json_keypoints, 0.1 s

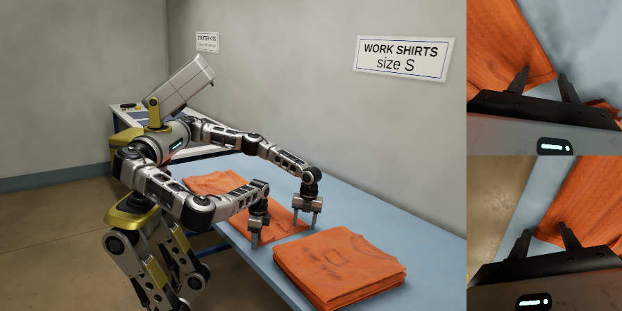R 436 -51 16, 0 4 -100, -3 100 4, 57. L 592 114 17, -4 0 -100, 100 3 -4, 58. Base. Camera 628 -1088 724, -25 91 -34, 96 27 2
{"right": {"points": [436.5, -55.2, 135.9, 437.3, -89.1, 14.5, 435.4, -12.1, 17.5]}, "left": {"points": [597.3, 114.0, 137.3, 631.6, 114.6, 15.8, 553.4, 112.4, 19.0]}, "base": [0.0, 0.0, 0.000]}

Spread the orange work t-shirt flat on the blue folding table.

{"right": {"points": [436.9, -56.0, 131.9, 437.6, -90.0, 10.6, 435.7, -13.0, 13.4]}, "left": {"points": [597.3, 114.0, 134.3, 631.5, 114.6, 12.9, 553.4, 112.4, 16.0]}}
